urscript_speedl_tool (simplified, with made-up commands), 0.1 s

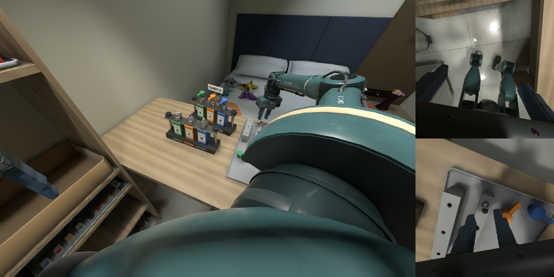R 306 458 627, -2 100 0, 98 1 17, 28. L -295 214 55, 0 100 0, 71 0 71, 110. Base. Head -45 45. Camera 545, 0 71 71, 100 0 0

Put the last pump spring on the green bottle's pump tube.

right: speedl(in_tool([0.000, 0.005, 0.073, 0.00, 0.00, 0.00]), a=5)
right: rq_move(190)
left: speedl(in_tool([0.000, 0.000, 0.000, 0.00, 0.00, 0.00]), a=5)
left: rq_move(0)
set_base([0.000, 0.000, 0.00])
set_head([0.00, 0.00])
